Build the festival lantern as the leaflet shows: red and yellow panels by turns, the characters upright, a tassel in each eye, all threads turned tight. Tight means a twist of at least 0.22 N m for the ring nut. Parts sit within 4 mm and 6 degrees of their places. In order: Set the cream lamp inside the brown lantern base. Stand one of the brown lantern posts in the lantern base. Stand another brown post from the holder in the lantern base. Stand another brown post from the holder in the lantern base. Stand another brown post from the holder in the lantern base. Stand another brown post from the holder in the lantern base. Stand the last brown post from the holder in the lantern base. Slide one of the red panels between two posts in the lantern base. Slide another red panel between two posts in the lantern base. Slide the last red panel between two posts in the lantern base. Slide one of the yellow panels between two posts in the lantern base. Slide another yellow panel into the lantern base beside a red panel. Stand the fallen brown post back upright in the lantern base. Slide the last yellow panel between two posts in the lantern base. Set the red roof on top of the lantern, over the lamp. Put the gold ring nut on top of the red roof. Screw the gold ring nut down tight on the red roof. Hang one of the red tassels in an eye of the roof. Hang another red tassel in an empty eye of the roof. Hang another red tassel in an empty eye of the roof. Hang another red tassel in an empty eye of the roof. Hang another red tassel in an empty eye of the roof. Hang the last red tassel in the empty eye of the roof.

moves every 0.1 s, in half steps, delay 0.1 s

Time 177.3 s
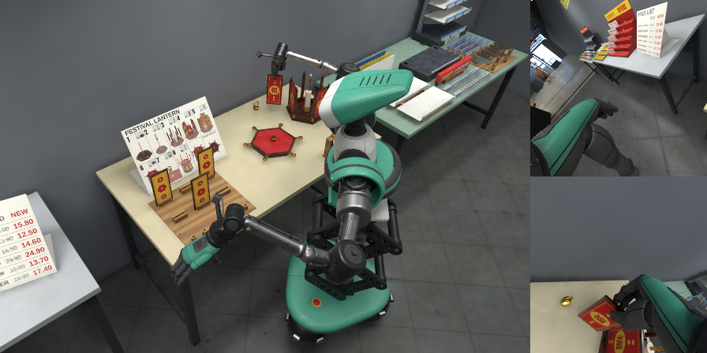C544 R522777724500600501500499600001t516539625i524556625m505554626r490543556l478542551e601741664 L461750412500600500594500533096t515512623i521394624m504394625r487393622l472396602e562736410

R550500598500514500500
R557500593503514500500
R566500588503514500500
R574500581502512501500
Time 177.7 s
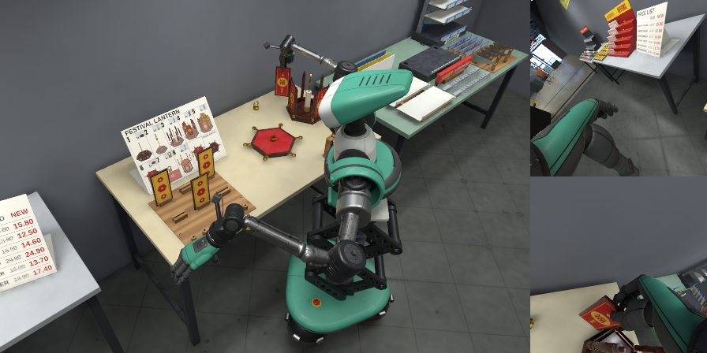C544 R534778744500600500510500600001t515538625i524556625m506554625r490543556l478542551e598740664 L461750413500600500594500533096t515512623i521394624m504394625r487393622l472396602e562736410

R584502571502512501500
R592502557500514500500
R600500535500514500500e532520498 Le500498500
R604496513500514500500e555534492
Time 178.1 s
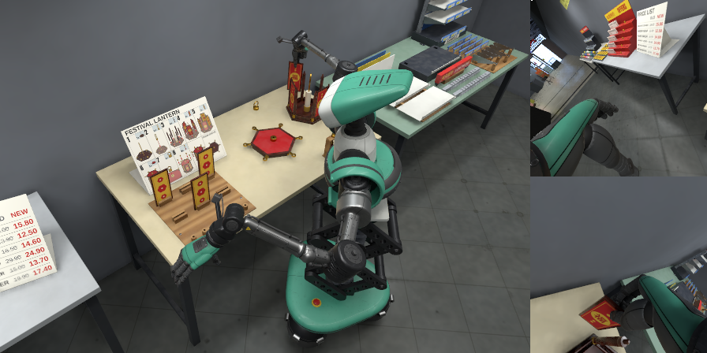C544 R550778756500600499518501598001t515538625i524556625m506554625r490543556l478542551e598739664 L461750413500600500594500533096t515512623i521394624m504394625r487393622l472396602e562736410

R606496492500512500500e571544487
R603496479501512498500e572548483
R570502466501510498500
R532508459
